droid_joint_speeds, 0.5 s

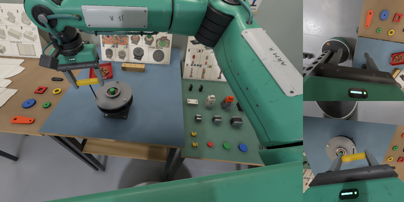R joints 105 -2 -87 87 -76 94 -92, 482 152 183, 1 -1 -100, -2 100 -1, 71. L joints 108 79 -77 123 111 -113 -56, 400 398 236, 0 0 -100, 96 -27 0, 70. Torso joints 499. Base. Camera 130 -8 485, 63 -9 -77, -14 -99 0

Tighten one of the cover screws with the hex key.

[0.14, 0.01, -0.17, 0.00, 0.15, -0.17, 2.18, 0.44, 0.00, 0.00, 0.00, 0.00, 0.00, 0.01, 0.00, 0.36, 0.003, 0.000, 0.000, 0.000]
